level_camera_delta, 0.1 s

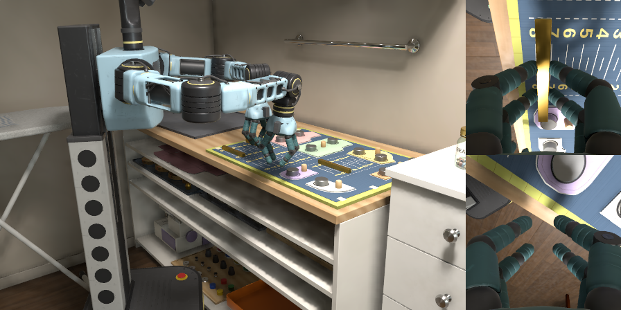R 116 422 1258, -10 99 4, 91 11 -39, 22, tips 18 -19 131, 19 19 131, -19 19 131, -19 -19 131. L 71 420 1432, 0 100 0, 82 0 57, 7, tips 19 11 130, 19 -12 130, -19 -12 131, -19 12 131. Base. Camera 506, -1 31 95, 100 4 0

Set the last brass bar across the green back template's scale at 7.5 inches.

R501502496500500500500t500500500i500501500m500500500r500500500 L501500496500500500493t500476486i500537473m500538471r500462472
